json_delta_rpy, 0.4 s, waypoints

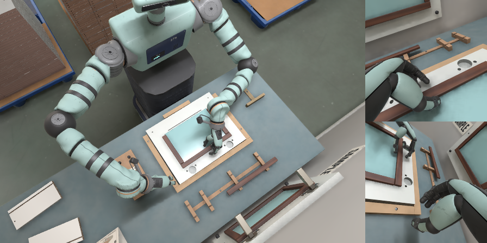R 568 -301 110, -7 5 -100, 58 82 0, 31, tips 13 18 104, 20 61 106, 5 61 106. L 552 -64 40, 0 -51 -86, -100 1 0, 18, tips 13 -18 104, 13 -61 105, 5 -36 62. Base. Camera 681 -288 1027, -29 19 -94, 55 83 0

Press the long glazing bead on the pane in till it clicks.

{"right": {"position": {"x": 0.1, "y": -0.2, "z": 0.0}, "thumb": {"thumb_x": -0.2, "thumb_y": -0.3, "thumb_z": 0.0}, "index": {"index_x": -0.1, "index_y": -0.1, "index_z": 0.0}, "middle": {"middle_x": 0.0, "middle_y": -0.3, "middle_z": -0.8}}, "left": {"position": {"x": 16.9, "y": -0.8, "z": 7.8}, "rotation": {"roll": 10.7, "pitch": 0.3, "yaw": 0.3}, "thumb": {"thumb_x": 0.1, "thumb_y": 0.2, "thumb_z": 0.0}, "index": {"index_x": 0.0, "index_y": 0.1, "index_z": 0.0}, "middle": {"middle_x": 0.0, "middle_y": -0.2, "middle_z": 0.2}}, "base": {"forward": 0.2, "left": 0.0, "turn_left": 0.0}}
